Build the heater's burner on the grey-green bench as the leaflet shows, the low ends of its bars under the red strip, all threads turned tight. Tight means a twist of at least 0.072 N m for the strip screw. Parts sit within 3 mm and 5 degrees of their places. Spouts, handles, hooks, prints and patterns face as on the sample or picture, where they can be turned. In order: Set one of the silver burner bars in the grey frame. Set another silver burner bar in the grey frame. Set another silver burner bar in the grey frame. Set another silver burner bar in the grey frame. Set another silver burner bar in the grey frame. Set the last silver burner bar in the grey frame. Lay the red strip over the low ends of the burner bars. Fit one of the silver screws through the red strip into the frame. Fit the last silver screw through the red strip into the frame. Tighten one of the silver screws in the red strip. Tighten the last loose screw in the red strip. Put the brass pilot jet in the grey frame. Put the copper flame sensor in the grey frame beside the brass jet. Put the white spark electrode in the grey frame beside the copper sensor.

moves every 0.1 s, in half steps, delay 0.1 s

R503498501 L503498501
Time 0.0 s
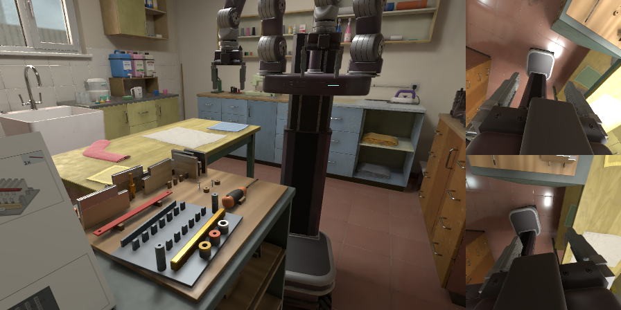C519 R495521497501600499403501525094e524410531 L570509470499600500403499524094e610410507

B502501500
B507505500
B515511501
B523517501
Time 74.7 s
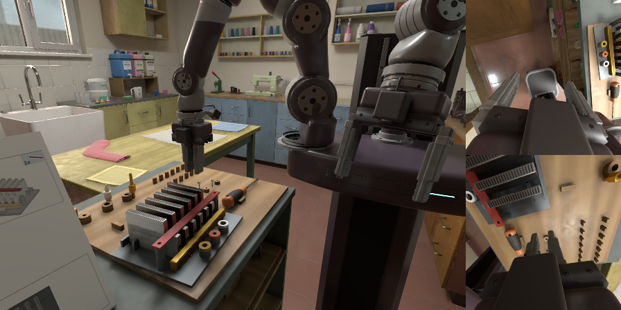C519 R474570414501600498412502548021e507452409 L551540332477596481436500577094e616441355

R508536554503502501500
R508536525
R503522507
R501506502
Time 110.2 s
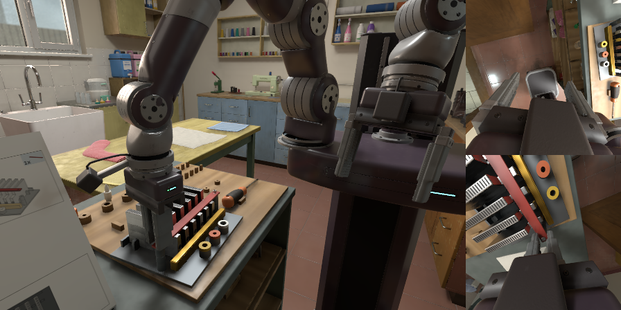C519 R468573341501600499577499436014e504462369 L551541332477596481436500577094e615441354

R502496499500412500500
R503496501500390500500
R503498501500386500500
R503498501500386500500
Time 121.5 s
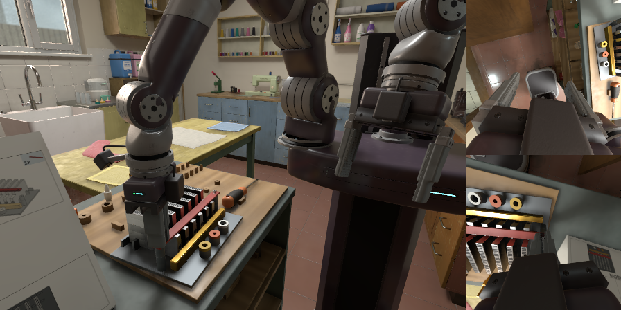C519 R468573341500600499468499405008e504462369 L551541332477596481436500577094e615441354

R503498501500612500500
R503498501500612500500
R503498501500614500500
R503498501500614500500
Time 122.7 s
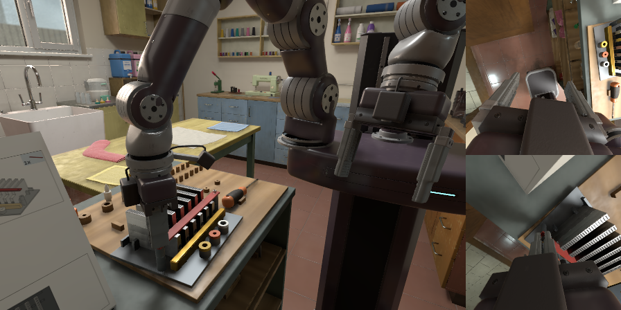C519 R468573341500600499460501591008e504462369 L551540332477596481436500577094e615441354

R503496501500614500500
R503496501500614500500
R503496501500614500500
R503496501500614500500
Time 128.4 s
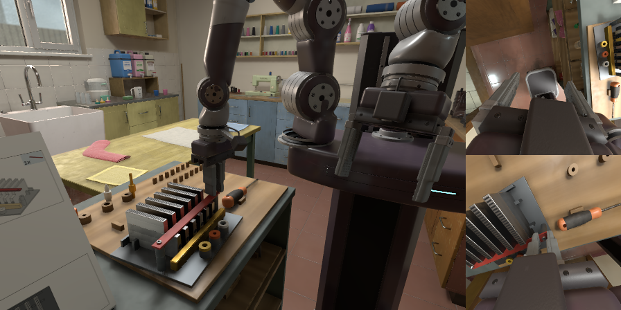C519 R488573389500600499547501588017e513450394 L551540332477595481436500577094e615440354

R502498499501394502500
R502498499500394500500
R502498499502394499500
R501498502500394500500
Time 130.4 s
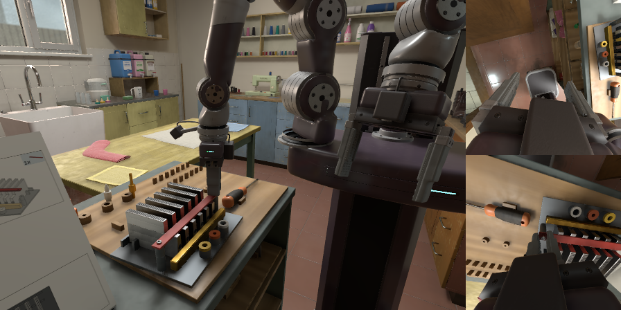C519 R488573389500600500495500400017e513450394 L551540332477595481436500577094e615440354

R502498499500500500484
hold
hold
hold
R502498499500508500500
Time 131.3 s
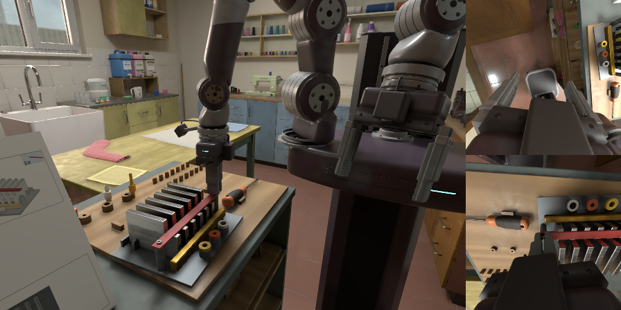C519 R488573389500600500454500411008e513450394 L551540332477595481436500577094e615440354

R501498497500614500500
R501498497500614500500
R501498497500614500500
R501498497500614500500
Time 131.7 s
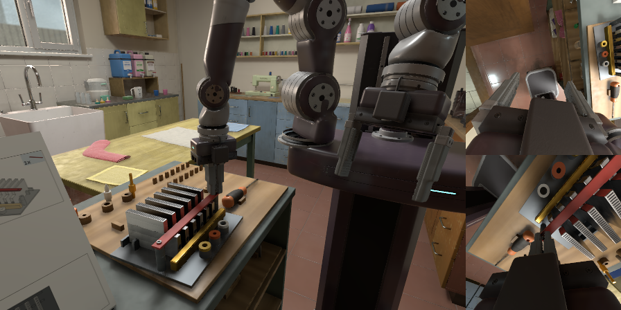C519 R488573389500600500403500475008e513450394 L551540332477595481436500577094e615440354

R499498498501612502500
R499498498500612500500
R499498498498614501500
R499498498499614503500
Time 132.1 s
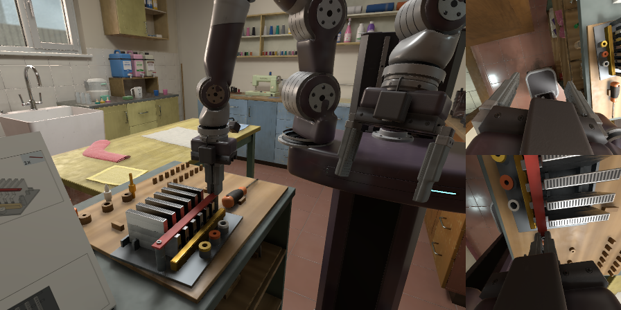C519 R489573389500600500416500554008e513450394 L551540332477595481436500577094e615440354

R499498498501614502500
R499498498500614500500
R499498498498614501500
R499498498498614501500
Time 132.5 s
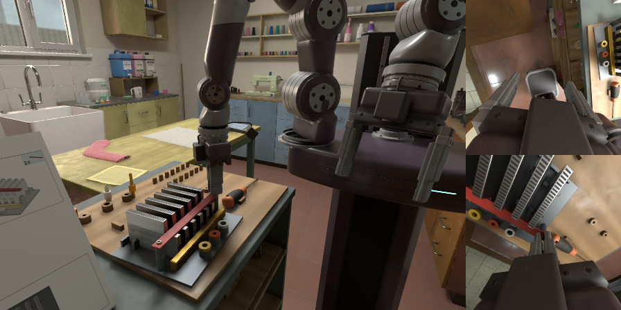C519 R489573389500600500485500599008e513450394 L551540332477595481436500577094e615440354

R499498498500614500500
R499498498501612502500
R499498498501612502500
R499498498499614503500
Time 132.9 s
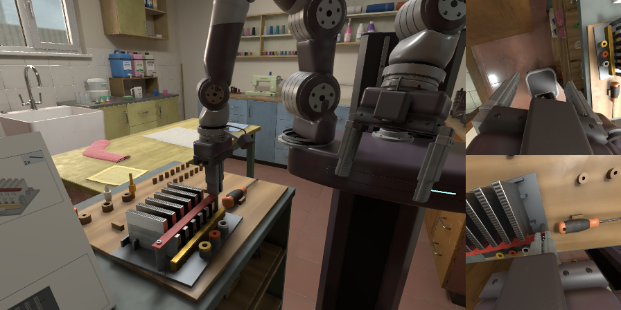C519 R489573389500600500563500578008e513450394 L551540332477595481436500577094e615440354

R500498500498614501500
R500498500500614500500
R500498500500614500500
R500498500501614502500
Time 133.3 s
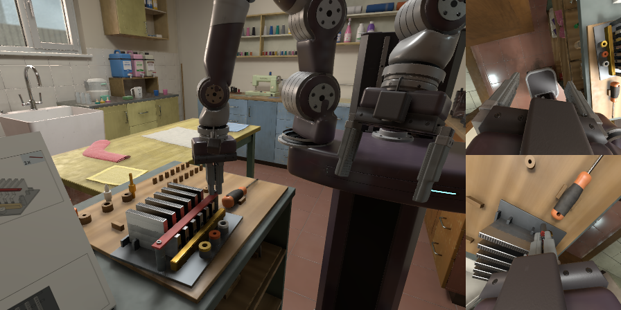C519 R488573389500600499599500516008e513450394 L551540332477595481436500577094e615441354

R500498500501614502500
R500498500500612500500
R500498500500612500500
R500498500501606502500
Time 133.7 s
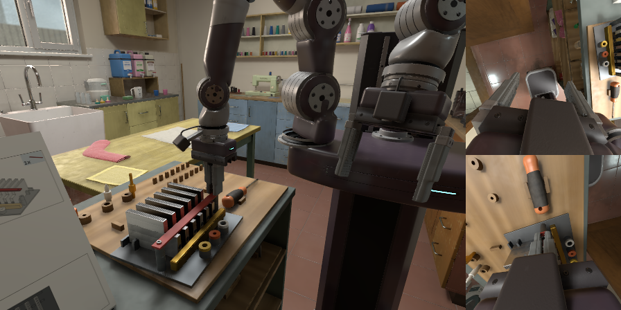C519 R488573389500600500578500438008e513450394 L551540332477595481436500577094e615440354

R500498500501568502500
R502498499500526500500
hold
hold
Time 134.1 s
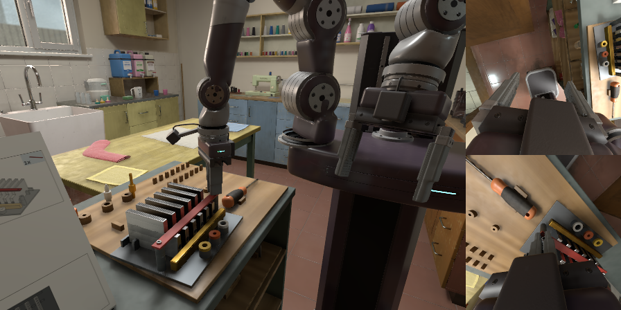C519 R488573389500600500537500407008e513450394 L551540332477595481436500577094e615441354

R502498499500500500510
R502498499500500500506
hold
hold
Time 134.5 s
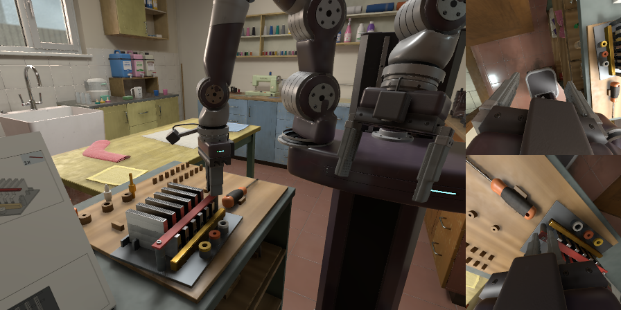C519 R488573389500600500537500407018e513450394 L551540332477595481436500577094e615440354

R502500499500492500500
R502498499500452500500
R502498499500412500500
R503498501500392500500
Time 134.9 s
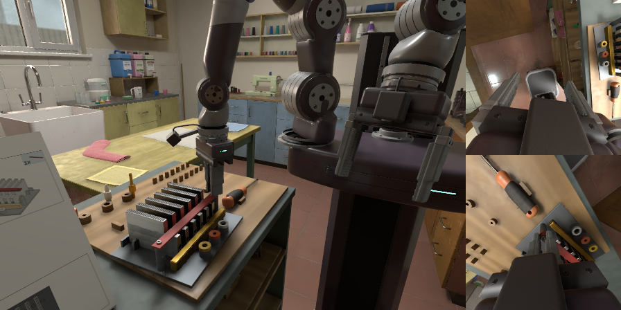C519 R488573388500600500558500418014e513450394 L551540332477595481436500577094e615440354

R503498501500386500500
R500498500500386500500
R500498500500386500500
R502498499500386500500
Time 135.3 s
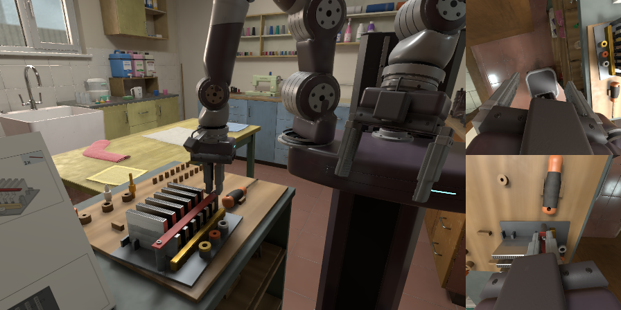C519 R488573389500600500599500487014e513450394 L551540332477595481436500577094e615440354

R502498499498386501500
R502498499500388500500
R503498501500388500500
R502498499500386500500
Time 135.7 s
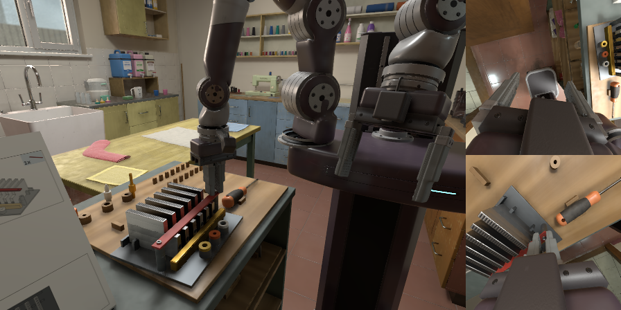C519 R488573389500600500569500572014e513450394 L551540332477595481436500577094e615440354

R502500499500386500500
R502500499500386500500
R502498499500386500500
R503498501500386500500
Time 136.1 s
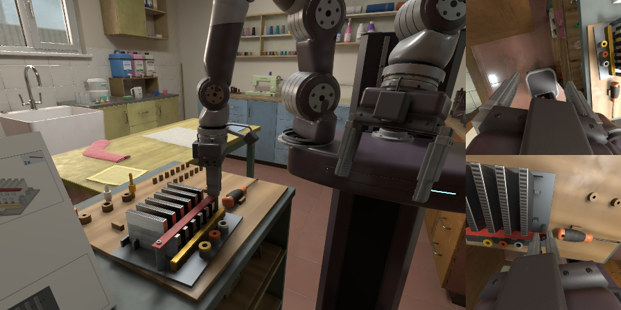C519 R488573388500600499492501600014e513450394 L551540332477595481436500577094e615440354

R503498501500386500500
R502498499500386500500
R500498500501388502500
R500498500501386502500
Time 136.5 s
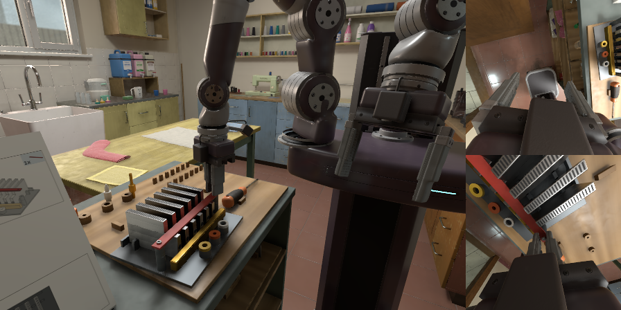C519 R488573389500600499421500561014e513450394 L551540332477595481436500577094e615440354

R502498499500386500500
R502498499500386500500
R503500501500386500500
R503498501501388502500
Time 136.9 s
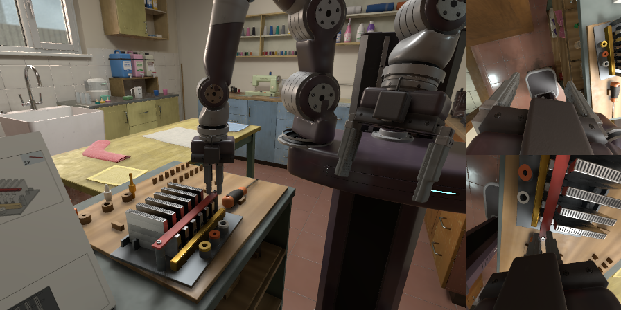C519 R488573389500600499402500482014e513450394 L551540332477595481436500577094e615440354

R502498499501388502500
R502498499500386500500
R502500499502386499500
R502498499500386500500
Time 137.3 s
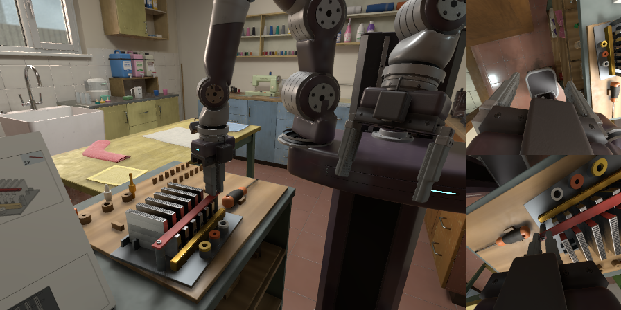C519 R488573389500600500447500415014e513450394 L551540332477595481436500577094e615440354

R502498499500394500500
R503498501500432500500
hold
hold
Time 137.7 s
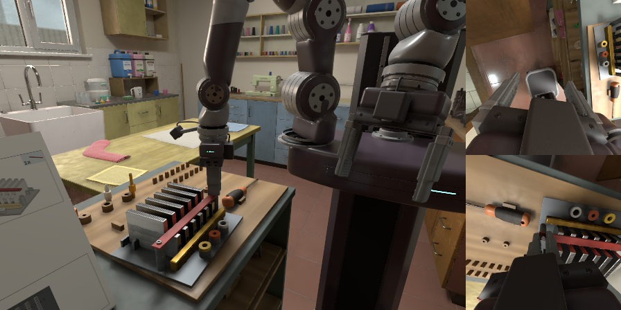C519 R488573389500600500496500400014e513450394 L551540332477595481436500577094e615440354

R500498500500500500486
hold
hold
hold
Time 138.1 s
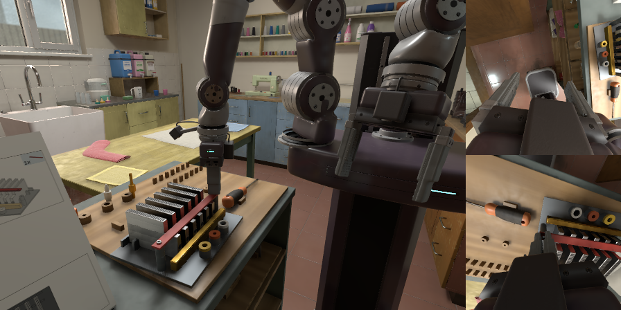C519 R488573389500600500496500400008e513450394 L551540332477595481436500577094e615440354

R502498499501508502500
R502498499501548502500
R502498499498588501500
R502500499498608501500
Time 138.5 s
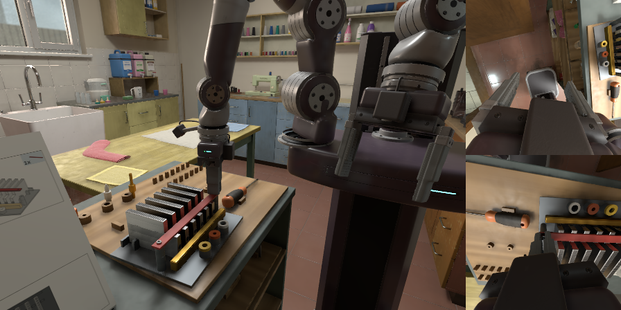C519 R488573389500600500463500407008e513450394 L551540332477595481436500577094e615441354

R502500499500614500500
R501500497500614500500
R501498497500614500500
R501498497500614500500
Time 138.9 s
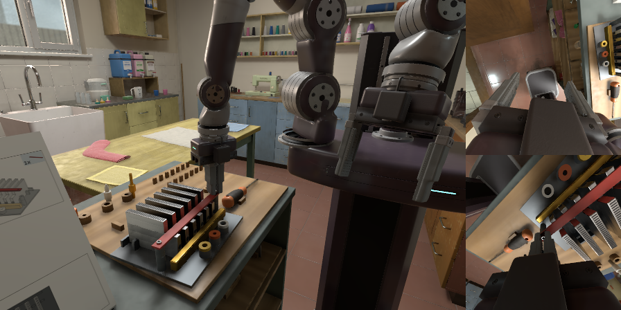C519 R488573389500600500406500465008e513450394 L551540332477595481436500577094e615441354

R501500497500614500500
R501498497500612500500
R499498498498612501500
R499498498498614501500
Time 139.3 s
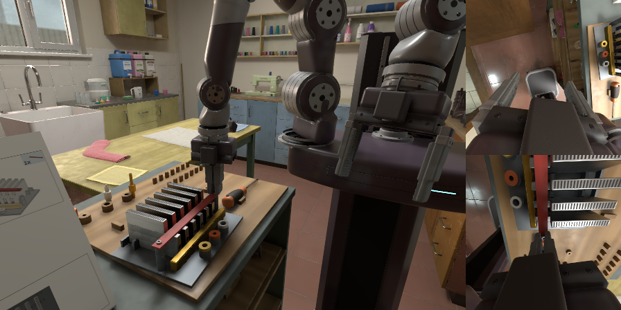C519 R488573389500600500407500536008e513450394 L551540332477595481436500577094e615440354

R499498498500614500500
R499498498500614500500
R499498498498614501500
R499498498499614503500
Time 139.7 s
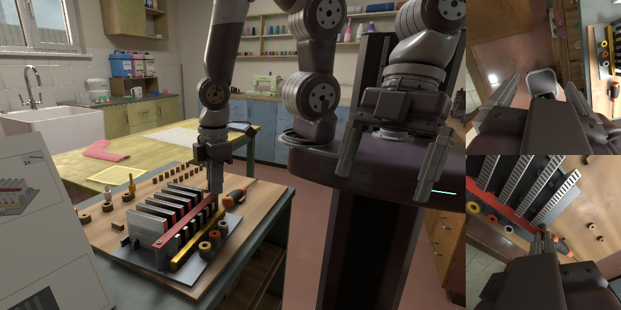C519 R489573389500600500474500597008e513450394 L551540332477595481436500577094e615440354

R499498498501614502500
R497498499500614500500
R497498499498612501500
R497498499499612503500
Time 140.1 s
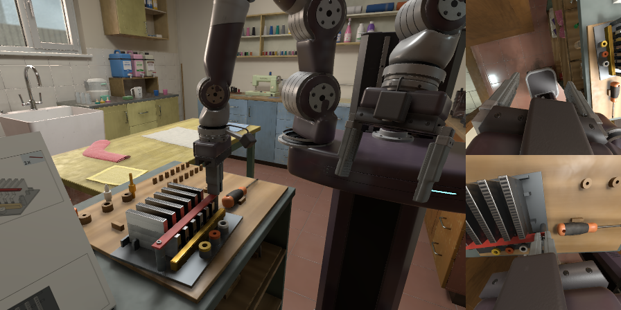C519 R489573389500600500554500584008e513450394 L551540332477595481436500577094e615440354

R498498501501614502500
R498498501500614500500
R500498500500614500500
R500498500501614502500
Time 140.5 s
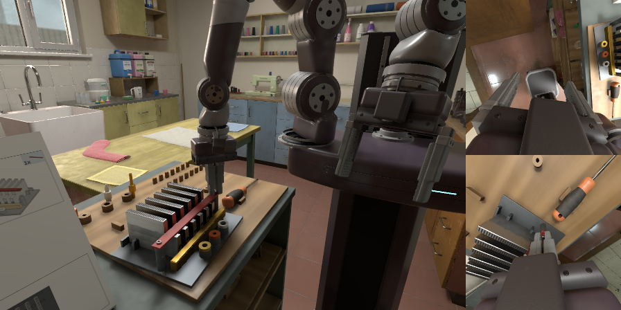C519 R488573389500600499599500516008e513450394 L551540332477595481436500577094e615440354

R500498500501614502500
R500498500501614502500
R500498500500614500500
R500498500500614500500
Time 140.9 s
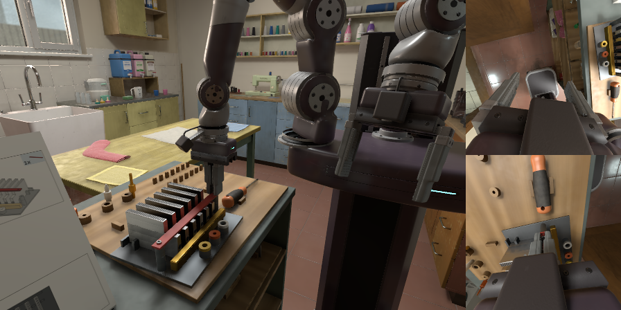C519 R488573389500600500578499437008e513450394 L551540332477595481436500577094e615440354

R500498500501606502500
R500498500501566502500
R502498499500524500500
R502498499500504500500
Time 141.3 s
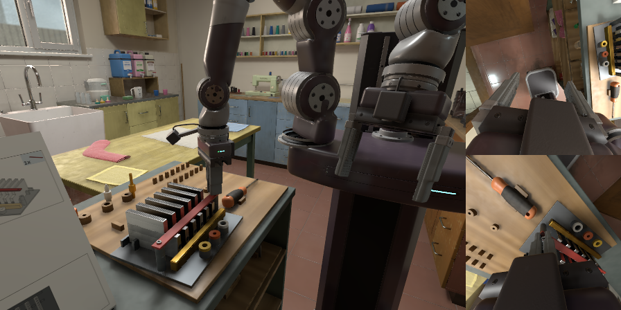C519 R488573389500600500538500407008e513450394 L551540332477595481436500577094e615441354

hold
hold
R502498499500500500510
R502498499500500500506
hold
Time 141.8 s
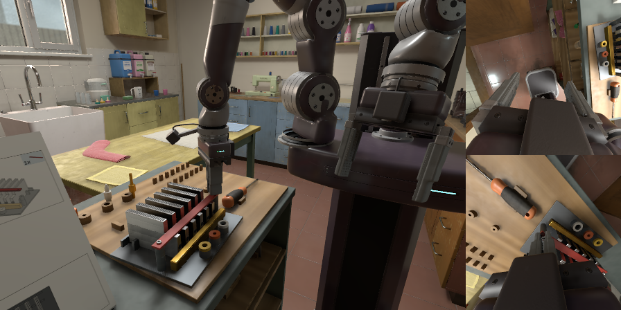C519 R488573389500600500538500407014e513450394 L551540332477595481436500577094e615440354

hold
R502500499500492500500
R502498499500454500500
R503498501500412500500
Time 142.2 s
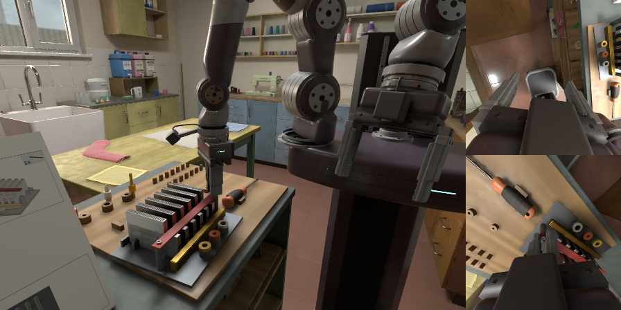C519 R488573388500600500550500413014e513450394 L551540332477595481436500577094e615440354

R503498501500390500500
R502498499500388500500
R502498499500386500500
R502498499500386500500
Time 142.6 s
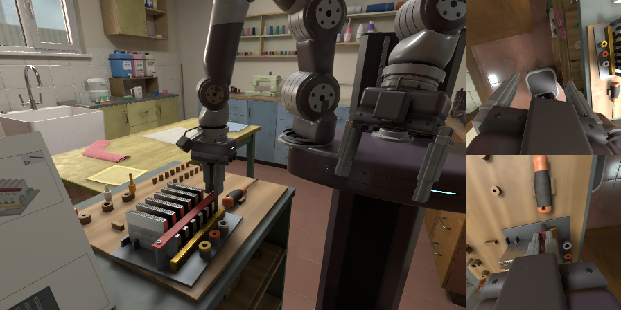C519 R488573389500600500597500477014e513450394 L551540332477595481436500577094e615440354

R500498500500386500500
R500498500500386500500
R503498501500386500500
R503498501500388500500
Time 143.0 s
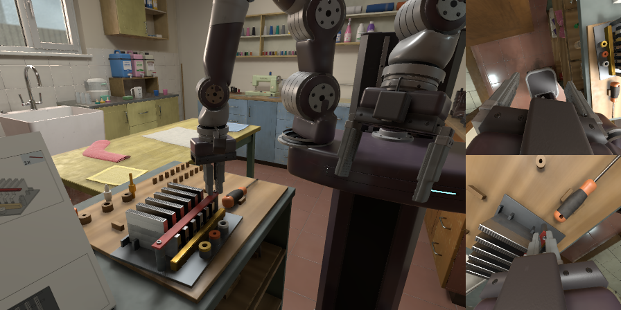C519 R488573389500600500582500557014e513450394 L551540332477595481436500577094e615440354

R502498499500388500500
R502500499500386500500
R502500499500386500500
R502498499500386500500
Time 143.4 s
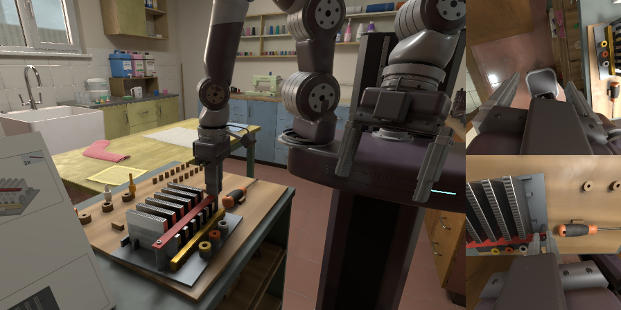C519 R488573389499600500523500597014e513450394 L551540332477595481436500577094e615440354

R503498501500386500500
R503498501500386500500
R502498499500386500500
R502498499502386499500
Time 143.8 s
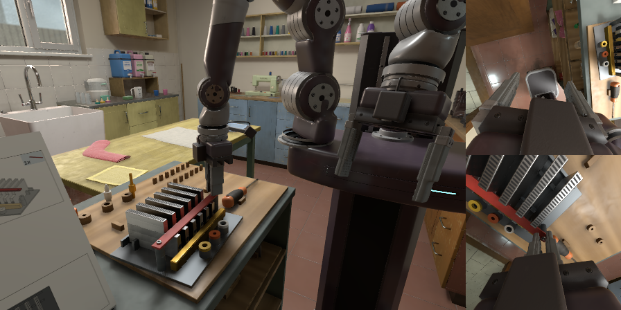C519 R488573389500600499435500576014e513450394 L551540332477595481436500577094e615440354

R502498499502386499500
R502498499500388500500
R502500499500388500500
R503500501500386500500
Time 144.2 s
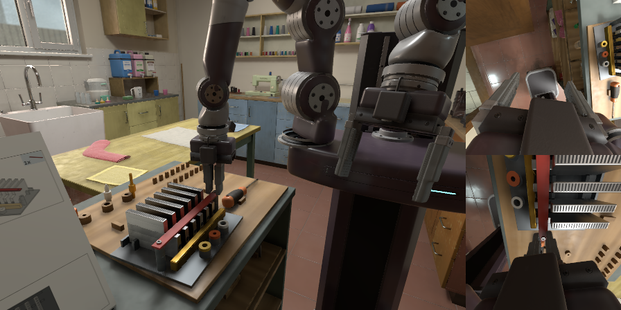C519 R488573389500600500400500503014e513450393 L551540332477595481436500577094e615440354

R503498501500386500500
R502498499498386501500
R500498500498386501500
R500498500501388502500
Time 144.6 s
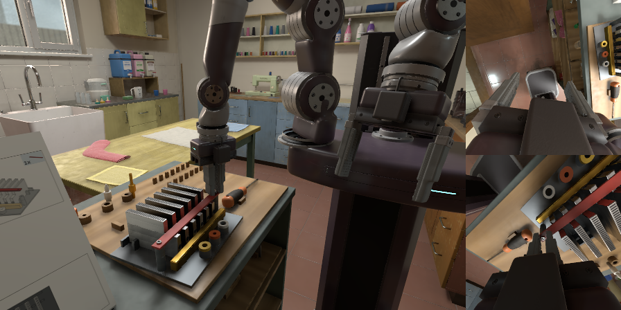C519 R488573388500600499424500435014e513450394 L551540332477595481436500577094e615440354

R502498499501386502500
R502498499500394500500
R503498501500434500500
R503498501500474500500
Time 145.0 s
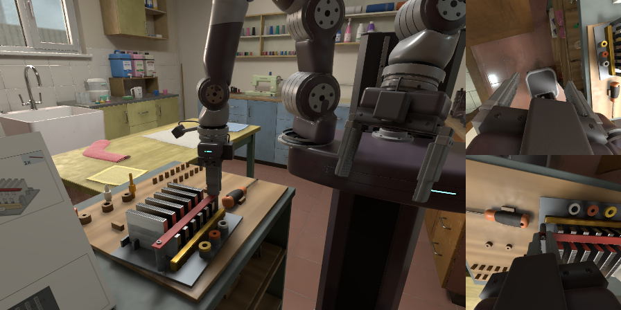C519 R488573389500600500493500400014e513450394 L551540332477595481436500577094e615440354

hold
R502500499500500500486
hold
hold
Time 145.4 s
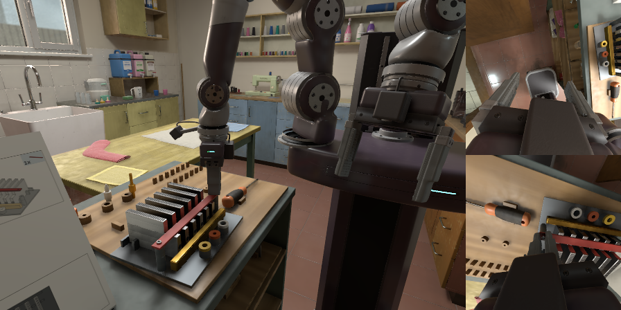C519 R488573389500600500496500400008e513450394 L551540332477595481436500577094e615440354

hold
R502498499500508500500
R502498499500548500500
R502498499500590500500
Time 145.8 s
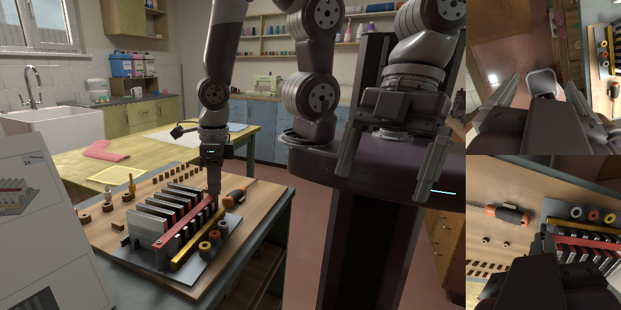C519 R488573389500600500482500402008e513450394 L551540332477595481436500577094e615441354

R502498499500610500500
R502498499500612500500
R501498497500612500500
R501498497500614500500
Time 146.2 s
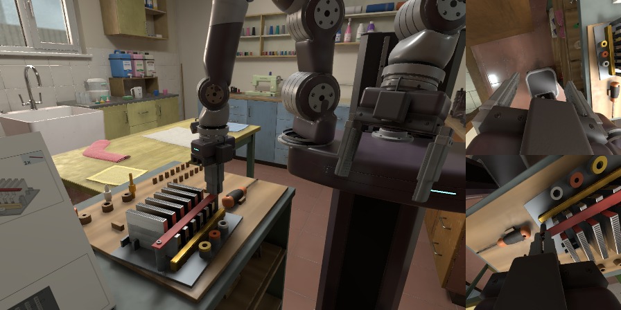C519 R488573389500600499422500437008e513450394 L551540332477595481436500577094e615440354

R501498497500614500500
R499498498500614500500
R499498498500614500500
R499498498500614500500
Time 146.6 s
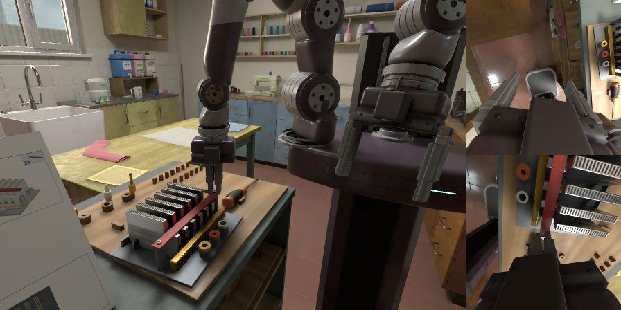C519 R488573389500600500404500526008e512450394 L551540332477595481436500577094e615440354

R499498498501612502500
R499498498501612502500
R499498498500614500500
R499498498498614501500
